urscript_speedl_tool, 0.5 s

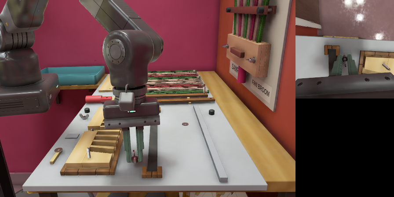R -40 295 457, 1 100 -10, -99 0 -10, 13. Base. Camera 349, -1 34 94, 100 4 0

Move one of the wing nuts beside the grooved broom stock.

speedl(in_tool([0.000, 0.017, 0.026, 0.00, 0.00, 0.11]), a=5)
rq_move(255)
set_base([0.000, 0.000, 0.000])
